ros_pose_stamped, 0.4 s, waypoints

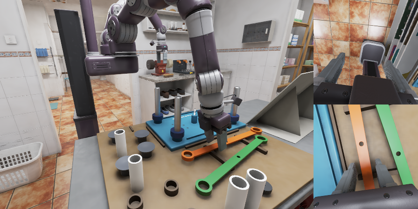R 261 -572 898, 26 0 -97, 0 -100 0, 44. L 438 179 1137, 0 0 -100, 0 -100 0, 94. Base. Camera -108 -884 1192, 40 86 -32, 90 -43 -2
right_pose: {position: {x: 0.2607, y: -0.5721, z: 0.8975}, orientation: {x: 0.992, y: -0.002, z: 0.129, w: 0.002}}
right_gripper: {position: 0.0438}
left_pose: {position: {x: 0.4385, y: 0.1795, z: 1.1367}, orientation: {x: -1.000, y: 0.000, z: 0.001, w: 0.000}}
left_gripper: {position: 0.0940}
base: {forward: 0.0000, left: 0.0000, turn_left: 0.000}

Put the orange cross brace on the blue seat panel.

right_pose: {position: {x: 0.2608, y: -0.5722, z: 0.8839}, orientation: {x: 0.992, y: -0.004, z: 0.130, w: 0.004}}
right_gripper: {position: 0.0429}
left_pose: {position: {x: 0.4383, y: 0.1797, z: 1.1368}, orientation: {x: -1.000, y: 0.000, z: 0.000, w: 0.000}}
base: {forward: -0.0001, left: 0.0001, turn_left: 0.000}
